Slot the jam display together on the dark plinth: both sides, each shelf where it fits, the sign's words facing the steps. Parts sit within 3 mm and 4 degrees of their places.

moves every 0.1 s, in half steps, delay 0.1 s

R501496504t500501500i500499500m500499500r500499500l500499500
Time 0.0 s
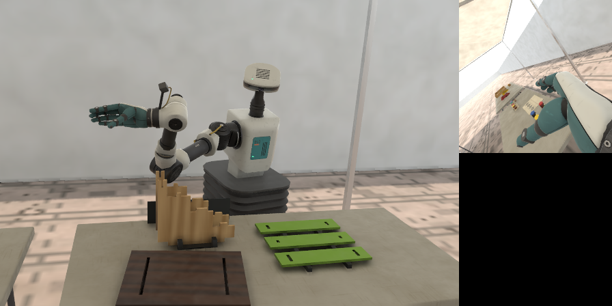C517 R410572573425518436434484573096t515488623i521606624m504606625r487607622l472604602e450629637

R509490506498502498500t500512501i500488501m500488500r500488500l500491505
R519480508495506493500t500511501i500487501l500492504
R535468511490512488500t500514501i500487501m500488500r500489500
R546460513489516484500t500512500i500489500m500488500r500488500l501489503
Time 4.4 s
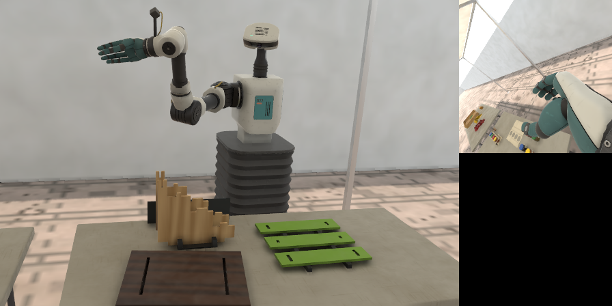C517 R401524615410523462461501592060t515509625i521584626m504585625r488585622l473583611e465578657

hold
hold
hold
hold
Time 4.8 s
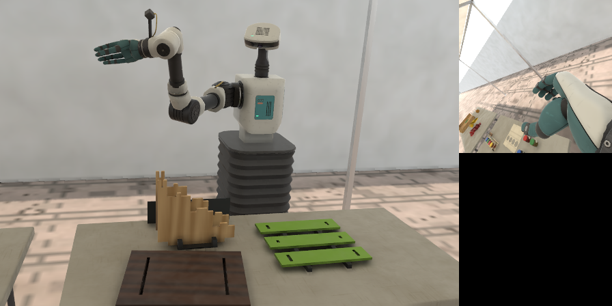C517 R398526613410524463462500592060t515509625i521584626m504585625r488585622l473583611e465578658

hold
hold
hold
hold
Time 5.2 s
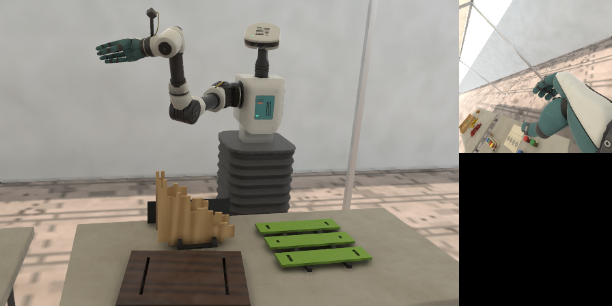C517 R400525615410523463462500592060t515509625i521584626m504585625r488585622l473583611e465578658

hold
hold
R503496496503500507500
R503498484507498516500
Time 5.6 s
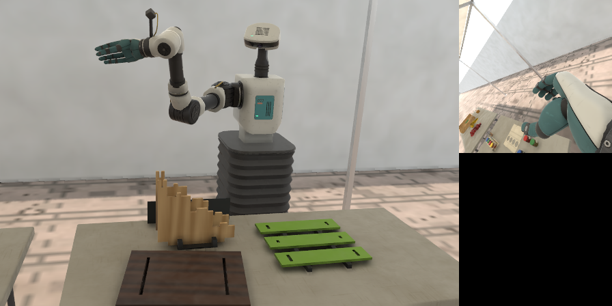C517 R399525613410522463462498592060t515509625i521584626m504585625r488585622l473583611e465578658

R502504468515496525500
R502506458519496530500
R503508452520494534500
R505506452520492534500
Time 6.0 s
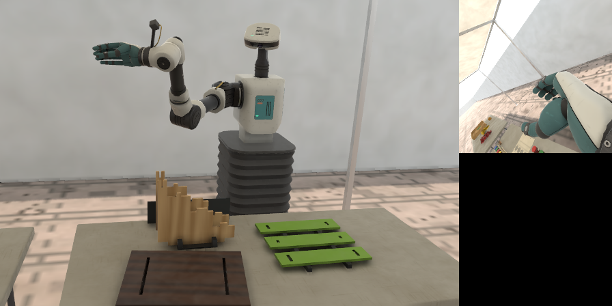C517 R399527604408507461461477589060t515509625i521584626m504585625r488585622l473583611e466585658

R507506453520490534500
R509506453520488532500
R512508451520488532500
R514508452520486532500
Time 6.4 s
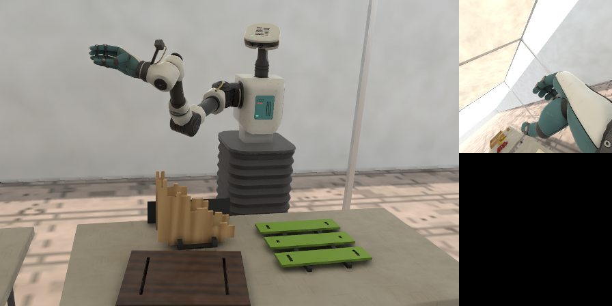C517 R401528593411492454462456581060t515509625i521584626m504585625r488585622l473583611e466591660

R514508452518484532500
R514508452518484532500
R513506456518484532500
R514504458521482531500
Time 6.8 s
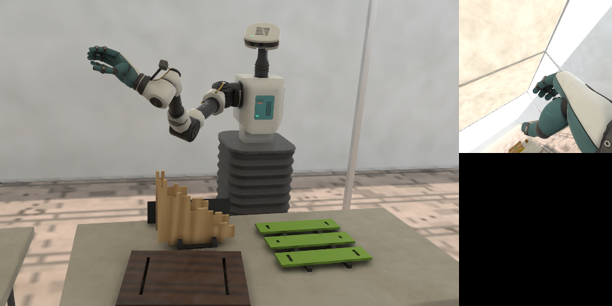C517 R403530582421480443465437570060t515509625i521584626m504585625r488585622l473583611e465596661

R516504458521480531500
R516504460521480531500
R518504461519480528500
R517500465519480528500
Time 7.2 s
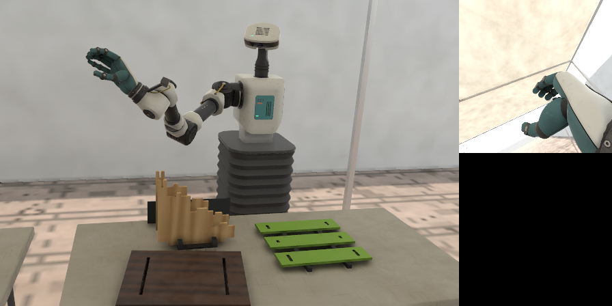C517 R407532572434474429471421555060t515509625i521584626m504585625r488585622l473583611e461600664

R516500469521478529500
R516500471521478527500
R517498475521478527500
R519498477522478525500
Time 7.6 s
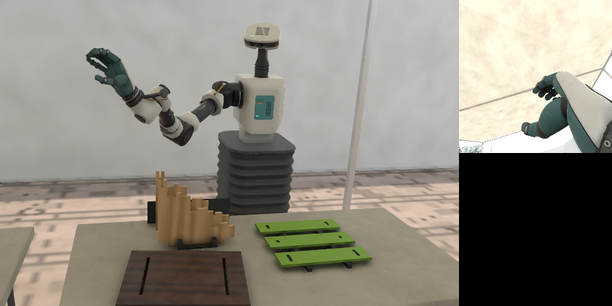C517 R410532566449475418479411540060t515509625i521584626m504585625r488585622l473583611e457601667

R518498481522478525500
R519498485522478525500
R518500489524480525500
R520500492526480525500
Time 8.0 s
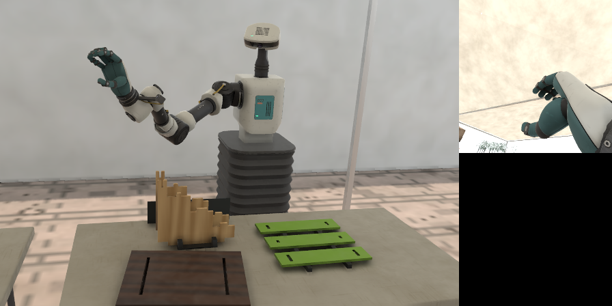C517 R414534560468483407493402520060t515509625i521584626m504585625r488585622l473583611e452600670

R519500498526480523500
R520502502526480521500
R521502506526480521500
R522504510528480522500
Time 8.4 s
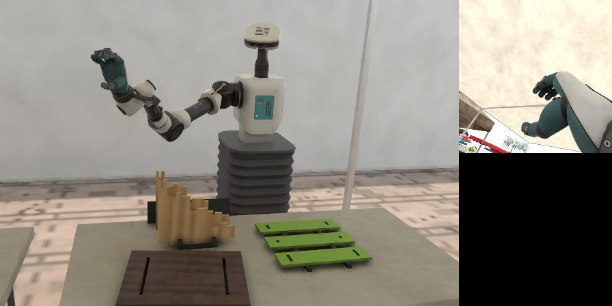C517 R418536559484497401507400502060t515509625i521584626m504585625r488585622l473583611e446598674

R522508514530482522500
R523510519530484522500
R522512521531486520500
R520516522531486520500
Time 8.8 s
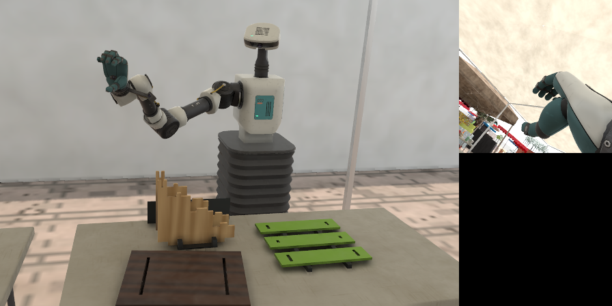C517 R421539561493515401521404484060t515509625i521584626m504585625r488585622l473583611e442596678

R519518526533486521500
R521522529533486521500
R521526531533488519500
R520530532535490519500
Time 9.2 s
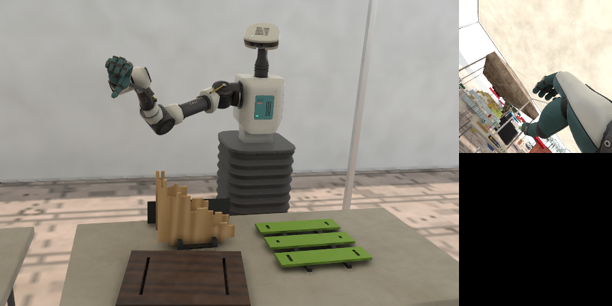C517 R425547567498539408538415463060t515509625i521584626m504585625r488585622l473583611e437593682

R520532534535492519500
R522534535535492519500
R521538537535492519500
R523542537535494519500
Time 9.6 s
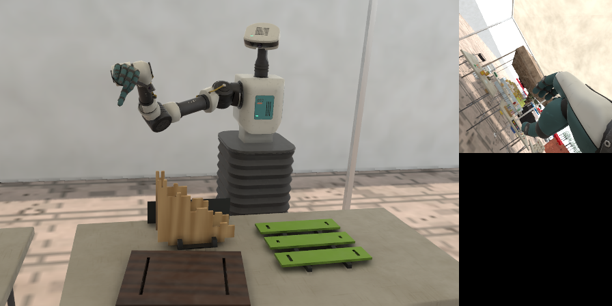C517 R429555573496558419550431448060t515509625i521584626m504585625r488585622l473583611e434591685

R525546538535494521500
R527550538535494521500
R529552538535496519500
R531556541535496519500
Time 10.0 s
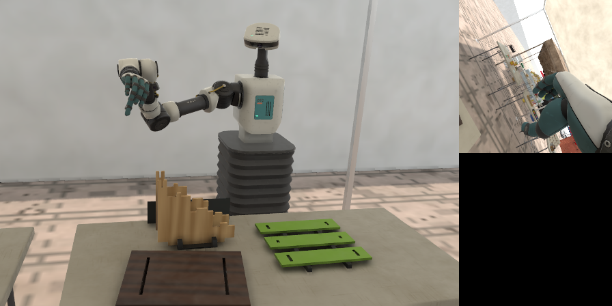C517 R433566581489575435561453436060t515509625i521584626m504585625r488585622l473583611e433592687

R535558541535496521500
R537562542535496521500
R543568541535496521500
R546574544535496521500
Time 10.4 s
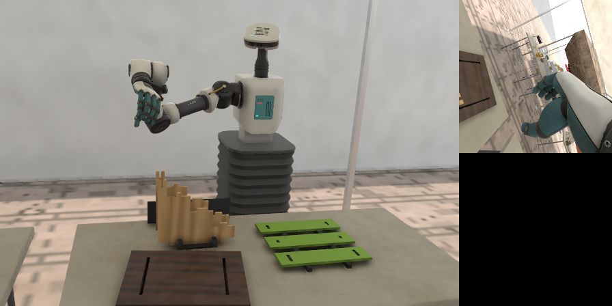C517 R441583591477587457568483429060t515509625i521584626m504585625r488585622l473583611e434595687

R548578546532494523500
R552582549532494523500
R555582552531494520500
R559582554529494518500
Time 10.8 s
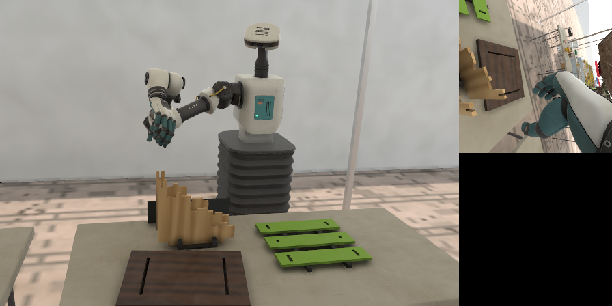C517 R451600602464590475572509431060t515509625i521584626m504585625r488585622l473583611e437603687

R558582558527494518500
R554574557525494517500
R545560552520494514500
R533542539515496509500
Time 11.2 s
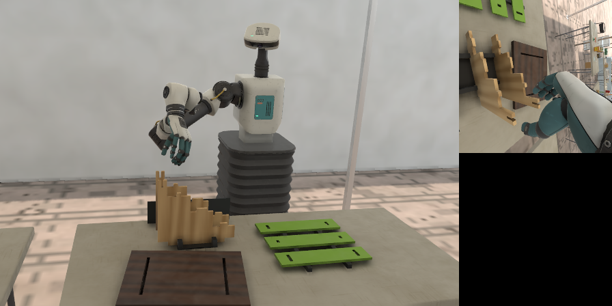C517 R461615613455588487572528437060t515509625i521584626m504585625r488585622l473583611e442614688

R518520524
R506504509504500501500
R502496502
hold
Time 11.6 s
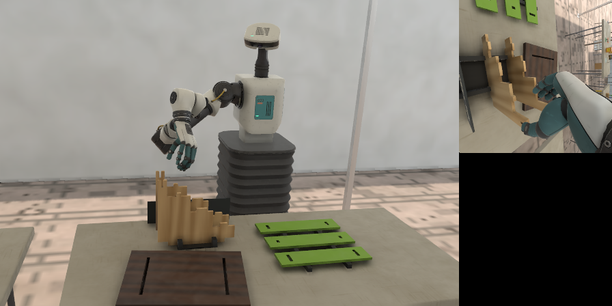C517 R462617615454588490572530438060t515509625i521584626m504585625r488585622l473583611e443616689

hold
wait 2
R506494501
R506492501
hold
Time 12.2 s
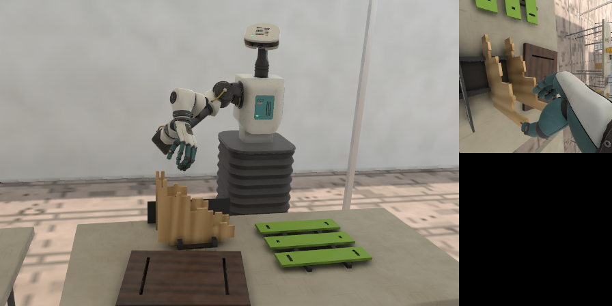C517 R462616615454588490572530438060t515509625i521584626m504585625r488585622l473583611e444617688

hold
hold
R503510505
R505524507
R506542511
